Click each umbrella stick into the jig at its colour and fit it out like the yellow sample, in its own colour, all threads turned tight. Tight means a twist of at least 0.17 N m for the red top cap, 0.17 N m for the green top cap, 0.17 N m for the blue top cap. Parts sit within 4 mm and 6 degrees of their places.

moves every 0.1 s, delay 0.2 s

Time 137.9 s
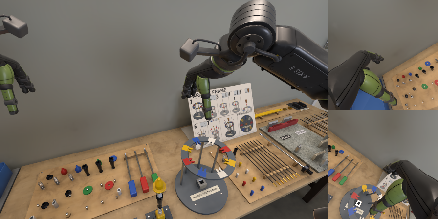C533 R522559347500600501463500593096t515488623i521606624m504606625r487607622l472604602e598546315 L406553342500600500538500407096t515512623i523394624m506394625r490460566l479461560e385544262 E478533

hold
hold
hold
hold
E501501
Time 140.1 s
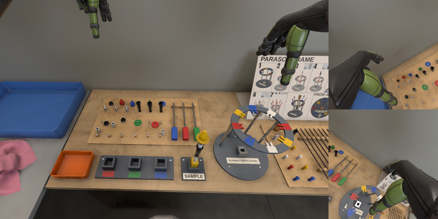C549 R563554333501600501499499600096t515488623i521606624m504606625r487607622l472604602e623541275 L454547371500600500501500400096t515512623i523394624m506394625r490460566l479461560e405539304 E500549

hold
hold
hold
hold
hold
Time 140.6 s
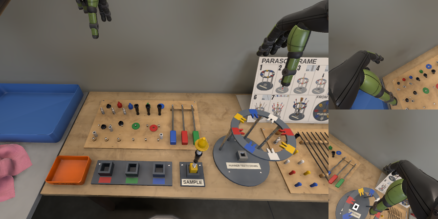C549 R563554332501600500499500600096t515488623i521606624m504606625r487607622l472604602e623541274 L454547370500600500501500400096t515512623i523394624m506394625r490460566l479461560e405539303 E500549

hold
hold
hold
hold
R499499498 L504514494500506501500t500492501i500511501m500508500
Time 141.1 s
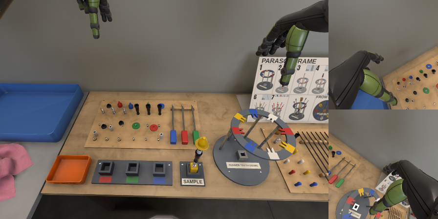C549 R563554332501600500499500600096t515488623i521606624m504606625r487607622l472604602e622541274 L454548370499600499501499400096t515512623i523394624m506394625r490460566l479461560e405539303 E500549

L510531492500511502500t500488501i500515501m500512500
L515540489500515502500t500487501i501513500m500512500
L520541486501517501500t500488500i501511500m500512500
L523543483501518501500t500487500i500512500m500512500
L524543481501518501500t500488500i500512500m500512500
